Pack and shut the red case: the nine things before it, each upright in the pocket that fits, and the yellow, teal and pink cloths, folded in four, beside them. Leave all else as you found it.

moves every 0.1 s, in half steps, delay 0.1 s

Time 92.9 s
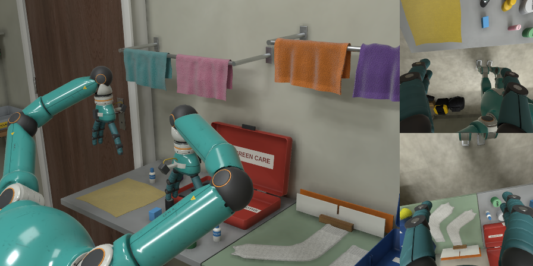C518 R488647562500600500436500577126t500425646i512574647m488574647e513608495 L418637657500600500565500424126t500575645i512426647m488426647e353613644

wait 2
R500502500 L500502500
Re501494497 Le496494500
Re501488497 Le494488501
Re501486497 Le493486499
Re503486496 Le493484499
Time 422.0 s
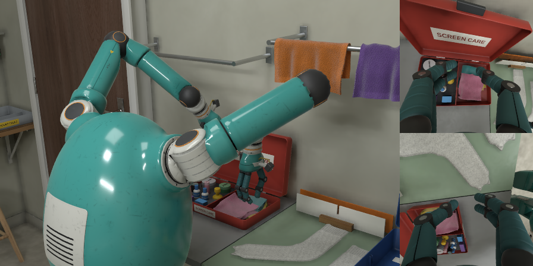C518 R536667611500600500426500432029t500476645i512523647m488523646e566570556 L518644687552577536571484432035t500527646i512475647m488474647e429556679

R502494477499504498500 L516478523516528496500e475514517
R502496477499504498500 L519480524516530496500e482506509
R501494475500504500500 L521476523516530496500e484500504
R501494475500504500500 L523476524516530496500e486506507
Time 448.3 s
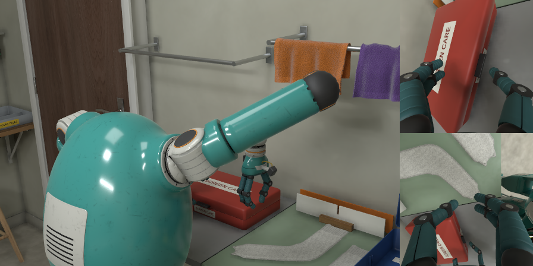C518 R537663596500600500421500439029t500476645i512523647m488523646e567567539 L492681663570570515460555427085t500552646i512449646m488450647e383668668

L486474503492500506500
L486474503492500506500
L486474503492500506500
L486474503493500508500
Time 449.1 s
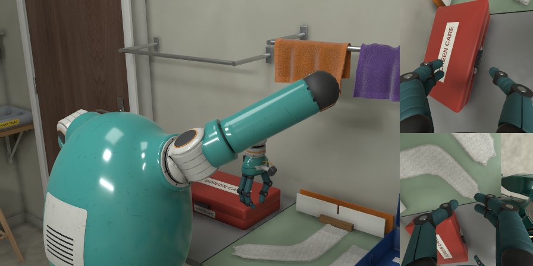C518 R537664596500600500421500439029t500476645i512523647m488523646e567568539 L485670664563578507455543421086t500552646i512449646m488449647e385660677

L484472504492500506500
L486476503492500506500
L487476502494500505500
L487480502496500504500
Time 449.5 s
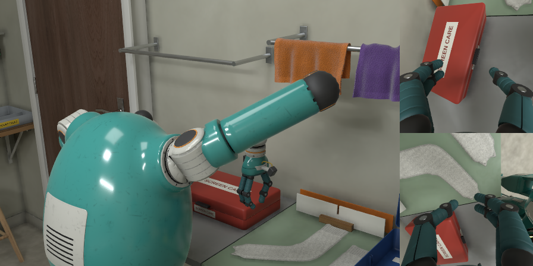C518 R537664596500600500421500439029t500476645i512523647m488523646e567568539 L482664664559581502454536419086t500552646i512449646m488449647e385655681

L490486503496500504500
L496490502
L498496501
hold
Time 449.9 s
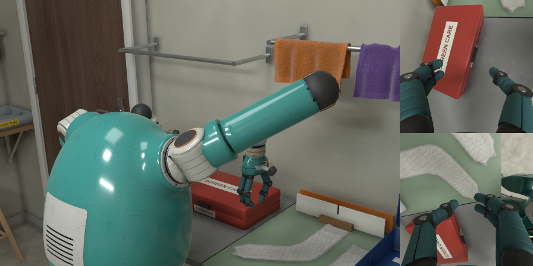C518 R537663596500600500421500439029t500476645i512523647m488523646e567567539 L480661665557582500453532418086t500552646i512449646m488449647e386653683

hold
hold
hold
hold
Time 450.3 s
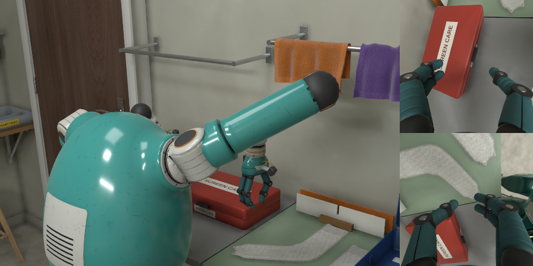C518 R537664596500600500421500439029t500476645i512523647m488523646e567568539 L480661665557582500453532418086t500552646i512449646m488449647e386652683

hold
hold
hold
hold
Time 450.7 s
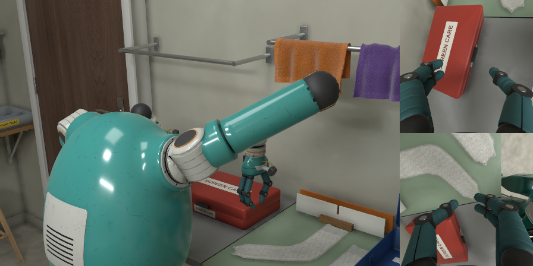C518 R537664596500600500421500439029t500476645i512523647m488523646e567568539 L480661665557582500453532418086t500552646i512449646m488449647e386653683

done
